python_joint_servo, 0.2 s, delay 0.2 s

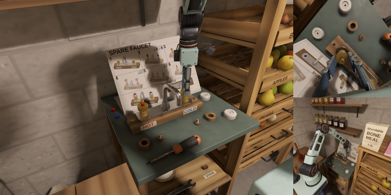R joints -19 40 -30 102 28 44 94, 532 -33 106, 1 0 -100, -87 49 -1, 42. Torso joints 402. Base. Camera 24 357 474, 78 -32 -54, -43 -90 -8
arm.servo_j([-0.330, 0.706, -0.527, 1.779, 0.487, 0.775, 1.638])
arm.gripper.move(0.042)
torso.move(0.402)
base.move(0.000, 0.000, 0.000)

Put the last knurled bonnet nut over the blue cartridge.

arm.servo_j([-0.377, 0.727, -0.592, 1.780, 0.550, 0.791, 1.885])
arm.gripper.move(0.052)
